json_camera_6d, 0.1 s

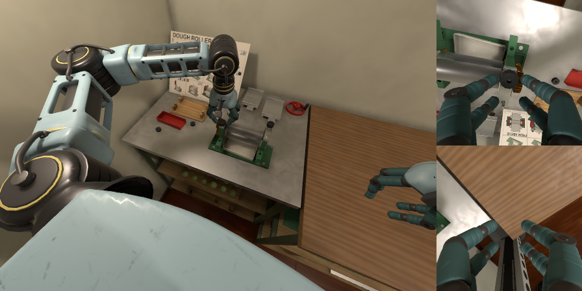R 385 123 330, 0 55 83, 52 71 -48, 32, tips 19 -24 131, 19 24 131, -19 24 131, -19 -25 131. L 19 -103 531, 3 45 89, -98 -17 12, 31, tips 19 24 131, 19 -23 131, -19 -23 131, -19 23 131. Base. Head 29 56. Camera 558, 0 -56 -83
{"right": {"position": [0.385, 0.123, 0.330], "rotation": [0.857, -0.431, 0.283, 0.515, 0.712, -0.477], "gripper": 0.032, "thumb": [0.019, -0.024, 0.131], "index": [0.019, 0.024, 0.131], "middle": [-0.019, 0.024, 0.131], "ring": [-0.019, -0.025, 0.131]}, "left": {"position": [0.019, -0.103, 0.531], "rotation": [-0.202, 0.875, -0.439, -0.979, -0.168, 0.117], "gripper": 0.031, "thumb": [0.019, 0.024, 0.131], "index": [0.019, -0.023, 0.131], "middle": [-0.019, -0.023, 0.131], "ring": [-0.019, 0.023, 0.131]}, "base": [0.000, 0.000, 0.000], "head": [0.498, 0.979]}

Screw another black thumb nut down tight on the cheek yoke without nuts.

{"right": {"position": [0.385, 0.123, 0.330], "rotation": [0.857, -0.431, 0.283, 0.515, 0.712, -0.477], "gripper": 0.032, "thumb": [0.019, -0.025, 0.131], "index": [0.019, 0.024, 0.131], "middle": [-0.019, 0.025, 0.131], "ring": [-0.019, -0.025, 0.131]}, "left": {"position": [0.019, -0.103, 0.531], "rotation": [-0.187, 0.878, -0.442, -0.982, -0.154, 0.108], "gripper": 0.031, "thumb": [0.019, 0.023, 0.132], "index": [0.019, -0.023, 0.131], "middle": [-0.019, -0.023, 0.131], "ring": [-0.019, 0.023, 0.131]}, "base": [0.000, 0.000, 0.000], "head": [0.497, 0.979]}
